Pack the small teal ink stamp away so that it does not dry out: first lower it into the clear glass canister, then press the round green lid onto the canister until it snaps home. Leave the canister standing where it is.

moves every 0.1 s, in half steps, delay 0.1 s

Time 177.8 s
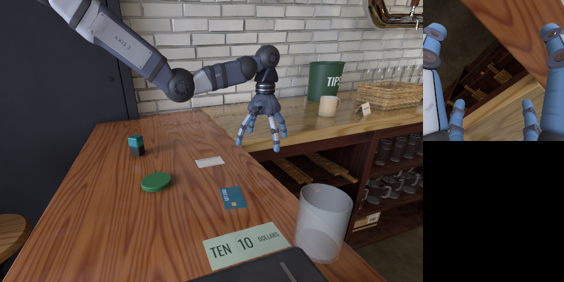C522 R538568419500600500471500596150t500414647i586500647m500586647r414500647e475520403

hold
R503482503501506496500t500504500i496500500m500496500r504500500
R509456508503516490500t500507500i493500500m500493500r507500500
R525436523502524494500t500510500i491500500m500491500r509500500
R543426542501530506500t500510500i490500500m500490500r510500500
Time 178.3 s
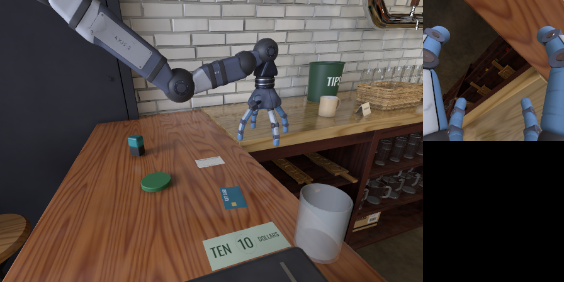C522 R542558423504600501484500599137t500423647i577500647m500577647r423500647e477518404

R543426565498534509500t500508500i490500500m500490500r510500500
R522438582498536506500t500506500i489500500m500489500r511500500
R497454596500538503500t500505500i489500500m500489500r511500500
R484464603500540500500t500506500i489500500m500489500r511500500
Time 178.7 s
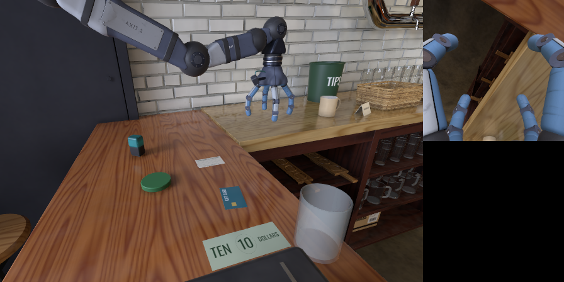C522 R546547438500600500508500600118t500431647i565500647m500565647r435500647e486501415

R471474603500538500500t500507500i489500500m500489500r511500500
R465476600501534498500t500507500i489500500m500489500r511500500
R465478585501530498500t500508500i489500500m500489500r511500500
R467482566502526501500t500508500i489500500m500489500r511500500
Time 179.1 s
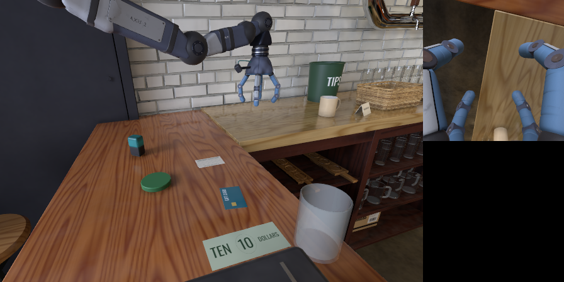C522 R539541459501600500534500594096t500440647i552500647m500552647r448500647e483496426

R479490539502518501500t500509500i495500500m500495500r505500500
R492496517t500508500i495500500m500495500r505500500
R499500502500502500500t500509500
Rt500505500
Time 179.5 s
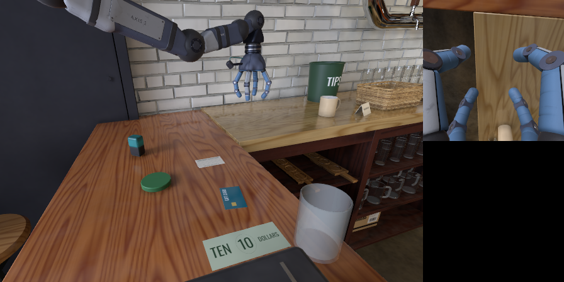C522 R536540464500600500542500591078t500451647i545500647m500545647r455500647e482495429

Rt500505500
Rt500506499i490500498m500490498r510500498
Rt500502499i498500499m500498499r502500499 B498500500
Ri501500500m500501500r499500500 B491500500
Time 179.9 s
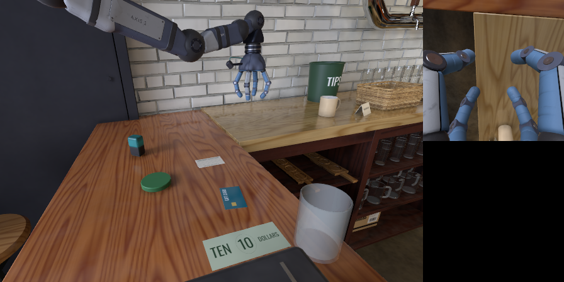C522 R535540464500600500541500591067t500457646i540500646m500540646r460500646e481495429

B481500500
R498500499 B472499500
B464499500
Ri501500500m500501500r499500500 B456499500
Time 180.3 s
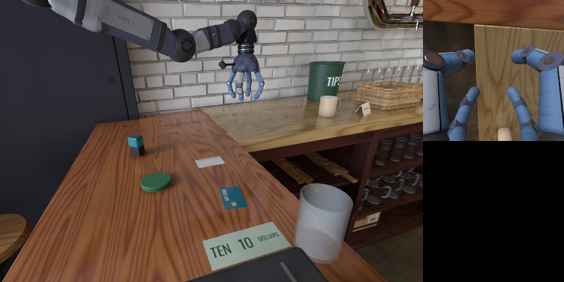C522 R523540460500600500541500591071t500456646i543500647m500543647r457500647e471495426

B449500501
B443499501
B438499500
B434499500
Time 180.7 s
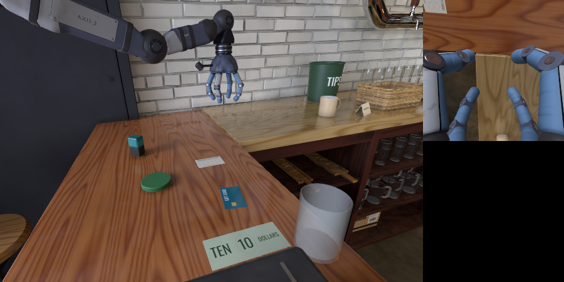C522 R499540452500600500541500591072t500456646i544500647m500544647r456500647e448495419

B432499501
B430499501
B430499500
B431499500
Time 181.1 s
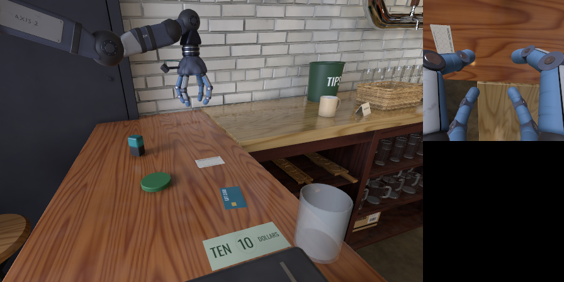C522 R473540444500600500541500591072t500456646i544500647m500544647r456500647e419495410

B434499500
B438499501
B443499501
B448499500
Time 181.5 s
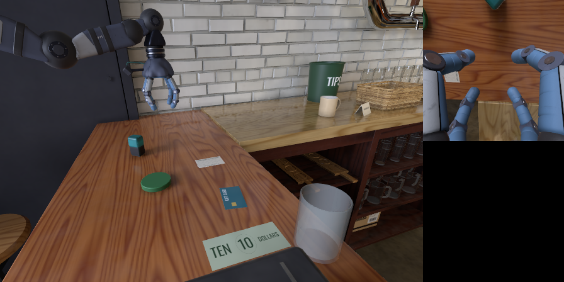C522 R447540436500600500541500591072t500456646i544500647m500544647r456500647e393495401

B455499500
B462499500
B471500500
B480500500
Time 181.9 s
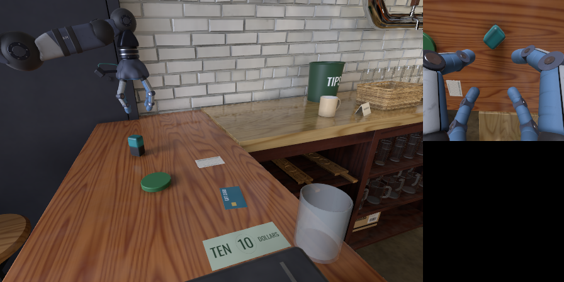C522 R431540431500600500541500591072t500456646i544500647m500544647r456500647e377495396

B489500500
hold
hold
hold
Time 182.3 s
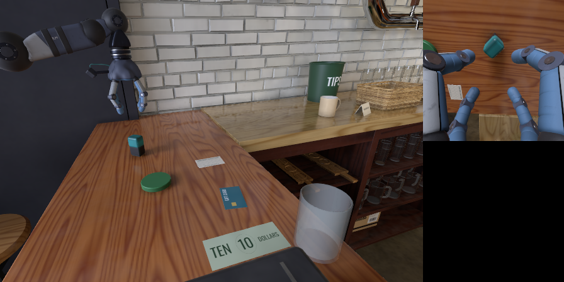C522 R429540430500600500541500591072t500456646i544500647m500544647r456500647e374495395

hold
hold
R498522499
R497546497500498500500
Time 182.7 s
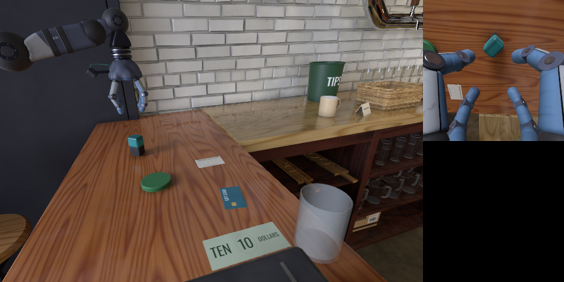C522 R429541430500600500541500591072t500456646i544500647m500544647r456500647e374496395

R493564497
R494568498500498500500
R494560498
R497544497
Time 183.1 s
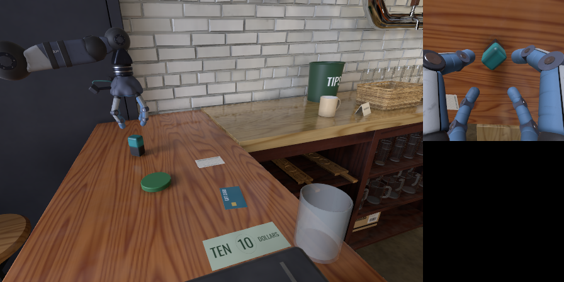C522 R427555429500600500540500592072t500456646i544500647m500544647r456500647e372501394

R498524499
R500508500
hold
hold
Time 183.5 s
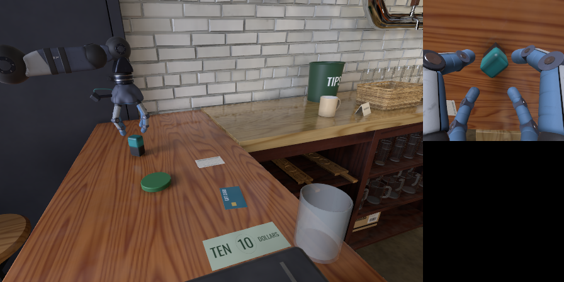C522 R427558429500600500540500592072t500456646i544500647m500544647r456500647e371502393

R500518500t500503501i496500500m500496500r504500500
R500536500t500504501i495500500m500495500r505500500
R500542500t500504500i495500500m500495500r505500500
R502534501t500506500i495500500m500495500r505500500
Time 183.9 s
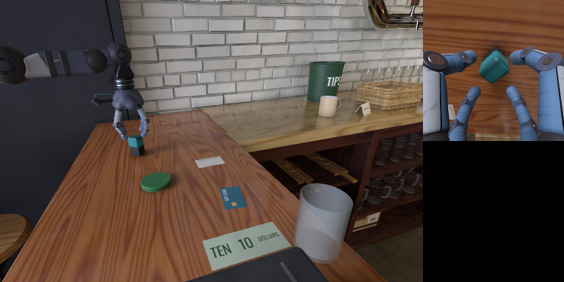C522 R427564429500600500540500592064t500459647i540500647m500540647r460500647e371503393

R502520501t500506500i495500500m500495500r505500500
Rt500505500i495500500m500495500r505500500
Rt500505500i495500500m500495500r505500500
R500500500t500505500i495500500m500495500r505500500
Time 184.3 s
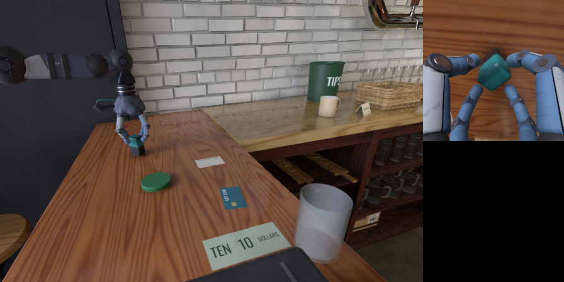C522 R427567429500600500540500592050t500467647i533500647m500533647r467500647e371503393

Rt500505500i495500500m500495500r505500500
Rt500505500i495500500m500495500r505500500
Rt500505500i495500500m500495500r505500500
Rt500505500i499500500m500495500r501500500
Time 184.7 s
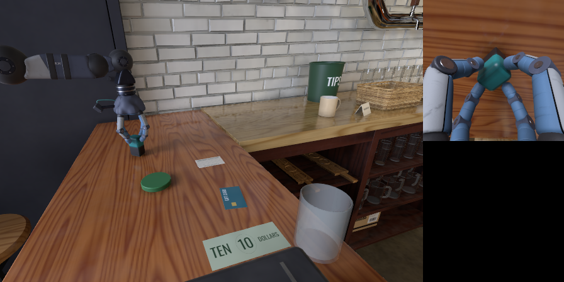C522 R427567429500600500540500592040t500472647i530500647m500528647r470500647e371503393

Rt500505500m500495500
Rt500505500i500500499m500495500
Rt500503500m500499500
Rt500504498i492500497m500494497r508500497
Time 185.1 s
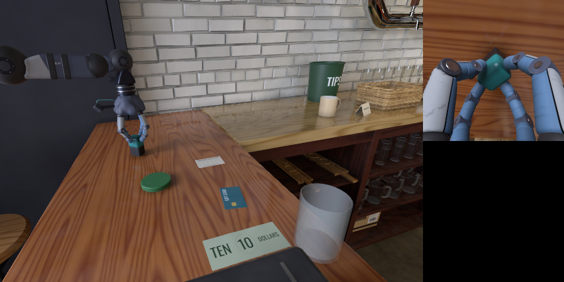C522 R427567429500600500540500592033t500477647i530500647m500526647r470500647e371503393

Rt500508496i485500495m500487494r514500495
Rt500511494i482500493m500483492r518500493
Ri483500494
hold
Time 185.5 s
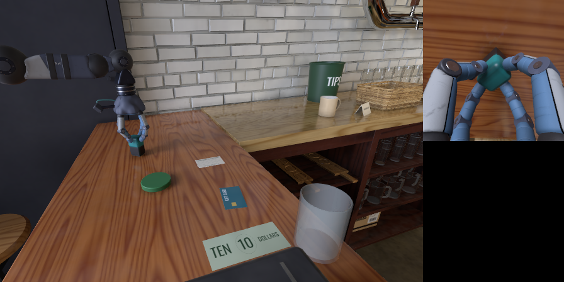C522 R427567429500600500540500592031t500478646i528500646m500524646r472500646e371503393

R500494500
R502466501
R505432504
R511402506
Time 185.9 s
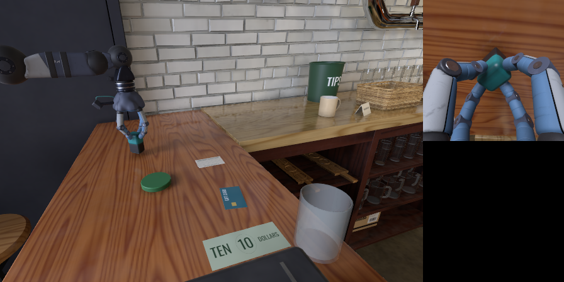C522 R428557430500600500540500592031t500478646i528500646m500524646r472500646e372502393

R514390508
R517392511
R515406510
R509444505
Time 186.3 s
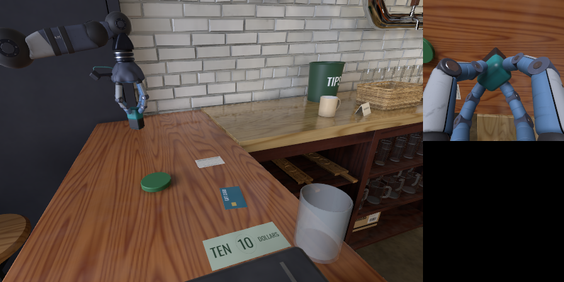C522 R431535432500600500540500592031t500478646i528500646m500524646r472500646e376490396

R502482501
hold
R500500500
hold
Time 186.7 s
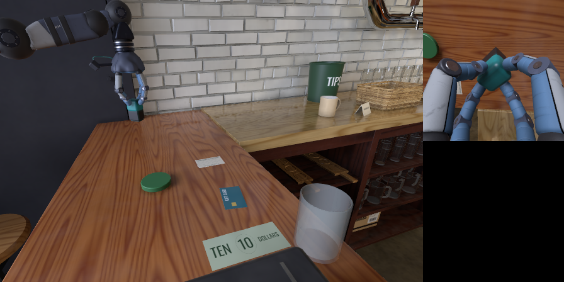C522 R431535432500600500540500592031t500478646i528500646m500524646r472500646e377488397

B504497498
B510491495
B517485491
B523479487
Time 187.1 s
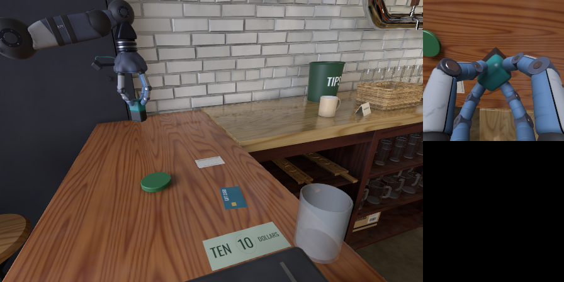C522 R439535427500600500541500591014t500484643i519500643m500515642r482500643e382488394

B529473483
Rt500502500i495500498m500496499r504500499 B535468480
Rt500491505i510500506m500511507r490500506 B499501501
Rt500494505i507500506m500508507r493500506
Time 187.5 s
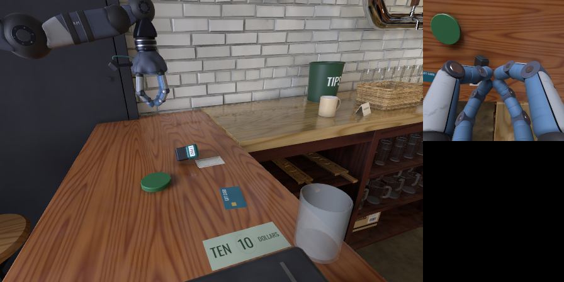C522 R448534420500600500544500590015t500483644i517500644m500514643r483500644e395488385

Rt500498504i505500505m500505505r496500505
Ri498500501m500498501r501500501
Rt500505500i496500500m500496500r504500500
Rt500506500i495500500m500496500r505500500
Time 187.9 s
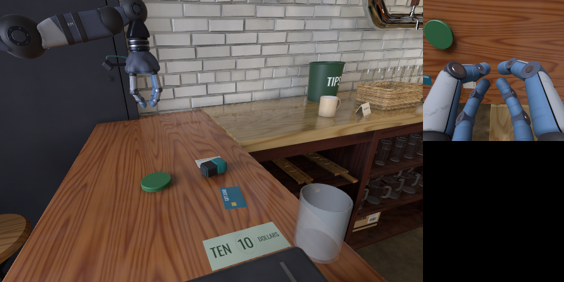C522 R446535422500600500543500590013t500485647i517500646m500515646r483500646e390488389

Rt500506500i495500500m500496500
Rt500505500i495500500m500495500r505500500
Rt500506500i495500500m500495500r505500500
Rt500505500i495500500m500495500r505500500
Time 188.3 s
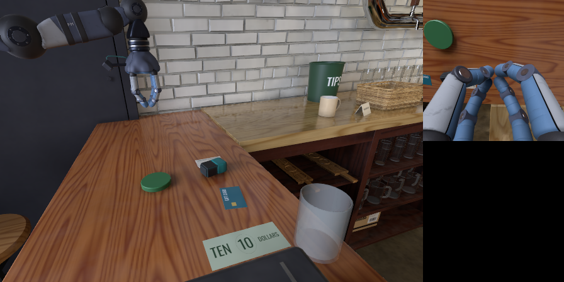C522 R446535422500600500543500590002t500492647i512500647m500510647r488500647e390488389

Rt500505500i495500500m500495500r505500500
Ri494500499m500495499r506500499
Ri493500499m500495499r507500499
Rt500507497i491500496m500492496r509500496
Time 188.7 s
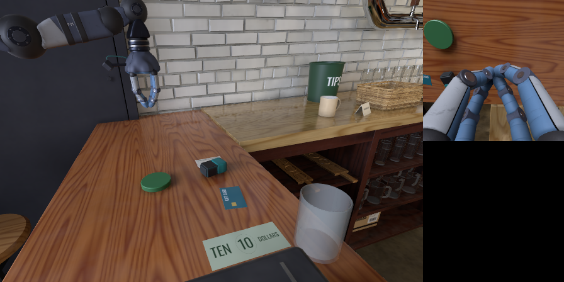C522 R446535422500600500543500590000t500493648i510500649m500508648r490500649e390488389

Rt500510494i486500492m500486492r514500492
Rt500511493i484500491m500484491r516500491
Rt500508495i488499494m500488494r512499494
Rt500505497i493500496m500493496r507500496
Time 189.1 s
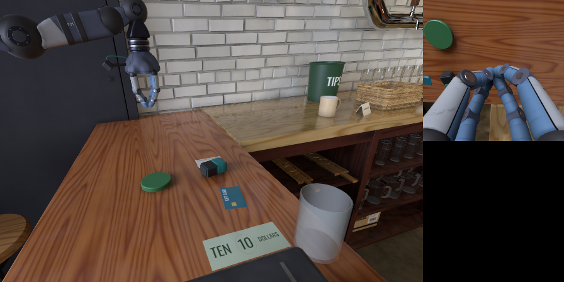C522 R446535422500600500543500590000t500494647i510500648m500507648r491501648e390488389

Rt500502499i497500498m499496498r503500498
Rt500485505i521500506m499515505r480500506
Rt500457507i564500504m499545507r436500504
Rt500433502i586500492m500561504r414500492
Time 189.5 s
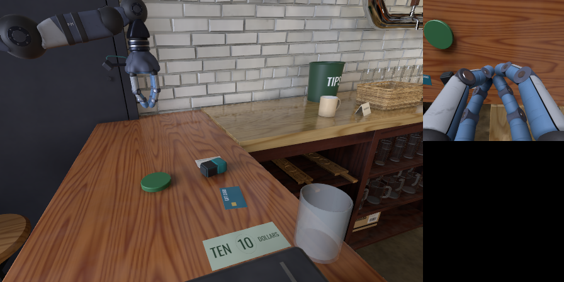C522 R446535422500600500543500590030t500477653i532500654m499522652r469500654e390488389

Rt500441495i577500480m500558496r423500480
Rt500463493i549500476r451500476
Rt500483495m501523493r476500484
Rt500493497r488500491
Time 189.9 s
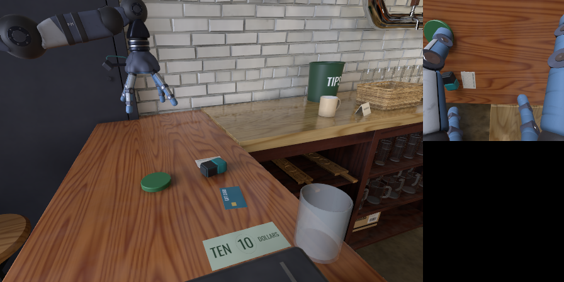C522 R446535422500600500543500590150t500415648i609500634m500581648r389500633e390488389

Ri507500494r494500495
R500496500i506500494
R500484500i504500496e500484500
R500466500i503500497e500466500
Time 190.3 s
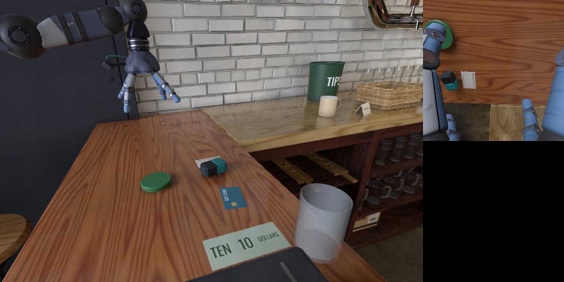C522 R446533422500600500543500590150t500414647i612500632m500585647r386500629e390487389

R502458501i502500498e500456500
R500462500e500460500
R500472500e500470500
R500486500e500484500
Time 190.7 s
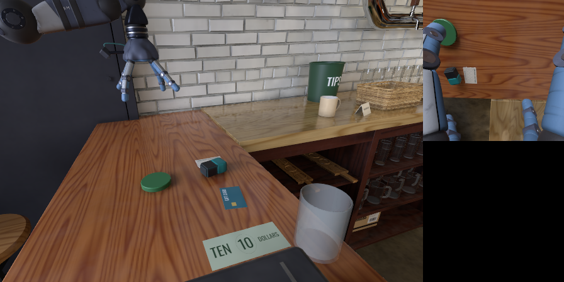C522 R446525422500600500543500590150t500414646i611500632m500585647r385500629e390478389

hold
Ri503500498
hold
Ri504500496
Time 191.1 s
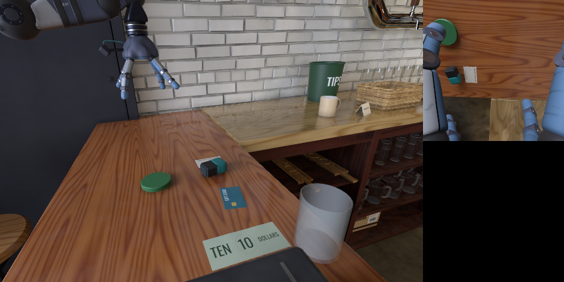C522 R446525422500600500543500590150t500414646i612500631m500585647r385500629e390478389

Ri502500498
B505496501
B514490503
B523484505
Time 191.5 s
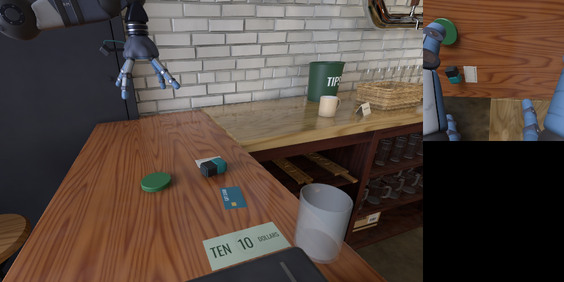C522 R448525421500600500543500590150t500414646i614500629m500585647r385500629e393478388

B531478507
B538473508
B545469510
B550466511
